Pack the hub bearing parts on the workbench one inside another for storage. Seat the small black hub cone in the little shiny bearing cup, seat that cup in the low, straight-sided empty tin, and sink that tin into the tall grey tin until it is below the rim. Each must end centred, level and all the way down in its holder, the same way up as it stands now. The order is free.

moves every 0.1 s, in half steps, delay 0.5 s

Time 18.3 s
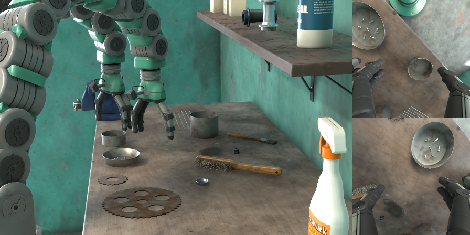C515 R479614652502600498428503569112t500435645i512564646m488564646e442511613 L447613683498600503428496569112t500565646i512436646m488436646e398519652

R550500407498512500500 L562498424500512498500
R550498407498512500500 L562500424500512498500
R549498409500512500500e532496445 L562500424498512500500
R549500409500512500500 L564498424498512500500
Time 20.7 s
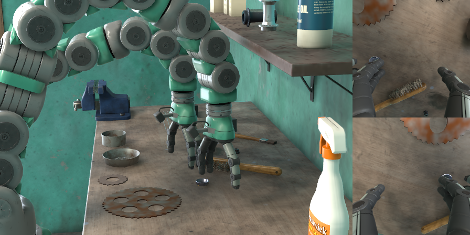C515 R519622582501600497453503588112t500435645i512564646m488564646e473511567 L498622623498600503453497588112t500565646i512436646m488436646e436551618

R495500506 L503498494
R495498506 L503498494
L502500496
Ri500501500
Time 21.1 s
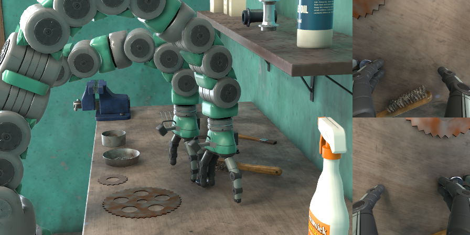C515 R520631583502600497453503588112t500435645i512564646m488564646e477517568 L499631622498600503453497588112t500565646i512436646m488436646e438556618

hold
Ri500502500m500502500 Li500498500m500498500
hold
Ri500503500m500503500 Li500497500
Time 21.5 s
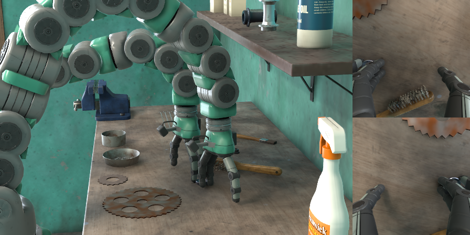C515 R519631584502600497453503588111t500435645i512563647m488563647e476517569 L499631621498600503453497588111t500565646i512437647m488437646e438556618

R498500502 L502500496
R498496502m500503499 L502496496i500497499m500497500
R500492502m500504499 L500492498i500496499
R500484502i500504498 L500484498
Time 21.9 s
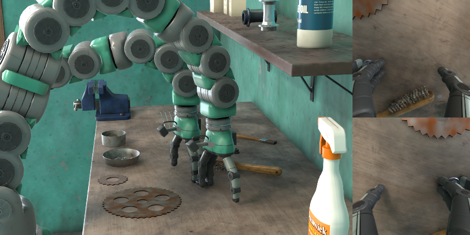C515 R519631584502600497453503588111t500435645i512563647m488562647e476517570 L500631621498600503453497588111t500565646i512437647m488437647e438556618

R500478502m500505498 L500480498i500495498m500496499
R500482502i500505498 L500482498e501492492
R500488502m500506498 L500488498i500494498m500495499e501492490
Ri500505499m500507498 L500494498
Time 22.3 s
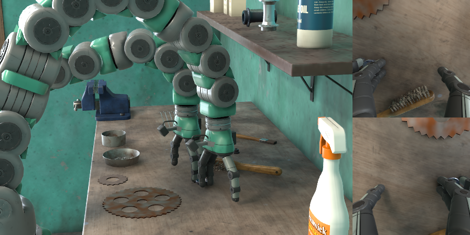C515 R519631584502600497453503588110t500435645i512562647m488562648e476516570 L500631621498600503453497588110t500565646i512438648m488438647e438557618

R502498502i500506499 Li500493498m500495498
Rm500508498 Li500492498
Lm500495498
Rm500508498 Li500491498m500494498
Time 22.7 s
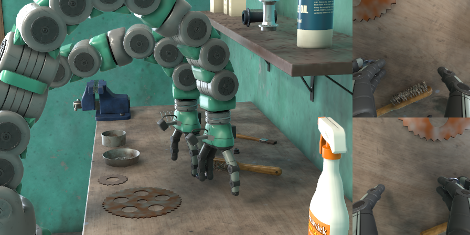C515 R519627584502600497453503588110t500435645i512562647m488562647e475514569 L500627621498600503453497588110t500565646i512439647m488438647e438555617

R499498506 L498498500
R497494510i500506499m500508498 L496496504500500500500i500490498
R492490519500498500500m500509498 L489490511500498500500
R485484531500496500500 L478482522500496500500
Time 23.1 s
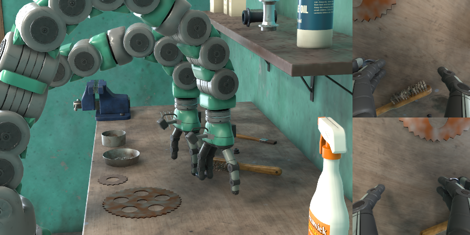C515 R519626584502600497453504588111t500435645i512563647m488562647e474514569 L500626621498600503453497588110t500565646i512439647m488437647e438555616

R475478546500494500500i500506498m500509498 L470474535500494500500m500494499
R466474561500492500500i500506498e464484543 L461472548500494500500i500491497
R458476572502490500500e459484548 L450476557498492500500
R454482578502490500500 L443478563498490498500
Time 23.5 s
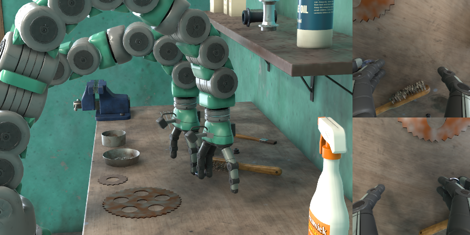C515 R518625585502600497453504588111t500435645i512563647m488562647e474513569 L499626622498600503452496588111t500565646i512437647m488437647e438554617

R451488584502490500500 L441488568500488500500
R451492584502488500500m500509497 L443492569500488500500i500490497m500494498
R453496586502488500500i500506498 L441498568500490500500m500494498
R453496586502488500500i500506498 L441494568500490500500
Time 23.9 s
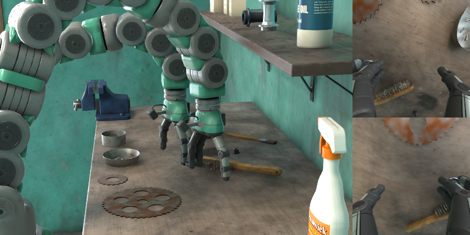C515 R513621595502600496448504586111t500435645i512563647m488563647e468511575 L491621631498600503449496586111t500565646i512437647m488437647e432544621

R451496585502490500500m500510497 L443498569500488500500
R451496585502490500500 L443496569500488500500
R451498584502488500500 L441496566500490500500
R449498583502488502500i500507498 L443496567500490500500
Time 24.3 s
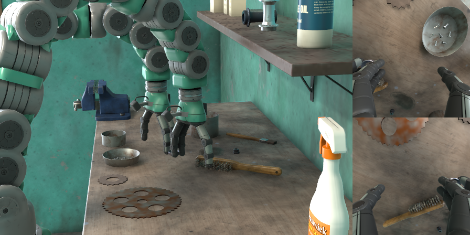C515 R503619612502600497442504581111t500435645i512564647m488563647e460509587 L478619647498600503442496581112t500565646i512437647m488436647e422533629

R447500585502488502500 L443498569498488500500i500491497
R447500585502490500500 L443496569498488500500
R449498585502490500500 L443496569500488500500
R449498585502488502500 L443496567500488500500
